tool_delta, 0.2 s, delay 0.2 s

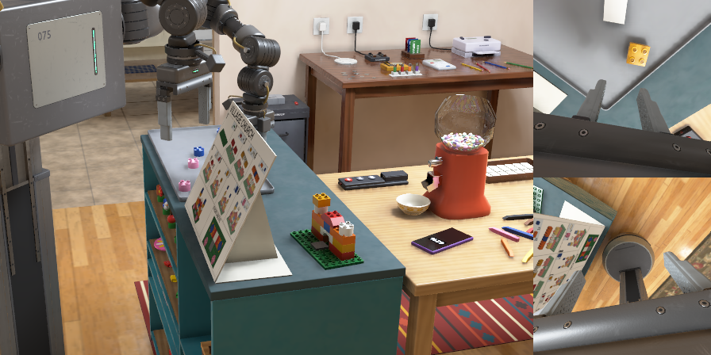R -144 441 1413, 0 100 0, -51 0 -86, 110. L -23 719 2039, 0 100 0, 67 1 74, 44. Base. Camera 803, 1 36 93, 100 -2 0

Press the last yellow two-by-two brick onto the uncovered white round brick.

R500500500 L540516521500500494500 B500500500
